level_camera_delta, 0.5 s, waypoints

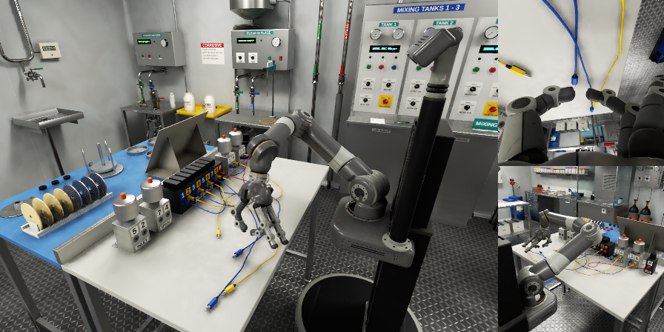R -12 593 745, -18 93 -32, 76 -7 -64, 17, tips 0 -22 158, 30 122 159, 0 18 160, -30 122 159. Base. Camera 668, -1 42 91, 100 2 0

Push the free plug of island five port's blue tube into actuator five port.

R502480499494542497507t500497500i500502498m500504500r500502498 B500500500
